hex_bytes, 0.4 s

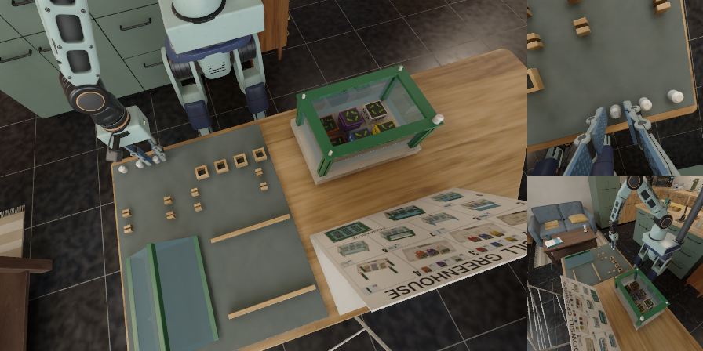R -347 635 320, 0 100 0, -95 0 -30, 30. Base. Camera 673, -4 93 37, 100 4 0

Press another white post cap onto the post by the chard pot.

8047FF83E8047F77FDEEC800800800
